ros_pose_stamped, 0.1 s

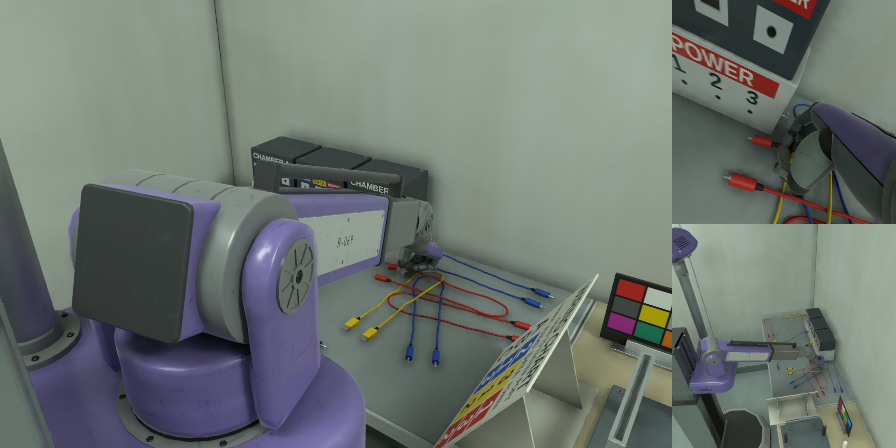R 705 286 767, -10 26 -96, 99 6 -9, 0, tips 18 40 104, 20 55 104, 6 36 87, -9 31 78, -18 32 70. Base. Camera -125 -338 1423, 62 63 -46, 71 -71 -2
pose: {position: {x: 0.7051, y: 0.2861, z: 0.7668}, orientation: {x: -0.682, y: -0.718, z: -0.060, w: 0.126}}
gripper: {position: 0.0000}
thumb: {thumb_x: 0.0178, thumb_y: 0.0398, thumb_z: 0.1045}
index: {index_x: 0.0198, index_y: 0.0546, index_z: 0.1037}
middle: {middle_x: 0.0059, middle_y: 0.0362, middle_z: 0.0870}
ring: {ring_x: -0.0088, ring_y: 0.0315, ring_z: 0.0780}
little: {little_x: -0.0183, little_y: 0.0319, little_z: 0.0699}
base: {forward: 0.0000, left: 0.0000, turn_left: 0.000}

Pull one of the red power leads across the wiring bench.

pose: {position: {x: 0.7053, y: 0.2809, z: 0.7887}, orientation: {x: -0.682, y: -0.718, z: -0.060, w: 0.126}}
thumb: {thumb_x: 0.0178, thumb_y: 0.0421, thumb_z: 0.1041}
index: {index_x: 0.0208, index_y: 0.0496, index_z: 0.1017}
middle: {middle_x: 0.0058, middle_y: 0.0363, middle_z: 0.0872}
ring: {ring_x: -0.0089, ring_y: 0.0315, ring_z: 0.0774}
little: {little_x: -0.0181, little_y: 0.0321, little_z: 0.0704}
base: {forward: 0.0001, left: 0.0001, turn_left: 0.000}
